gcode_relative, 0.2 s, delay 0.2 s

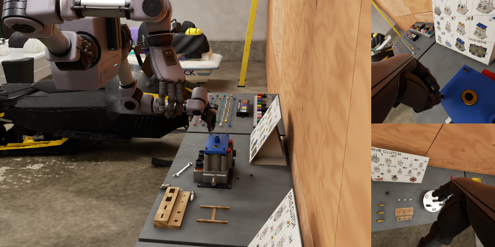R 377 -456 1452, -40 23 -89, 71 -54 -46, 96, tips 15 -12 123, 26 105 124, 5 106 125, -16 106 122, -40 102 103. L 402 517 1011, 0 0 -100, -26 -96 0, 5, tips 14 -37 124, 21 -58 125, 5 -55 125, -12 -42 56, -28 -40 50. Base. Camera 605 -1488 1753, -15 93 -33, 99 15 -2

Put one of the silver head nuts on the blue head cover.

T2 G91 G1 X-0.1 Y-0.1 Z-2.1 A0.0 B0.0 C0.0 S0.0
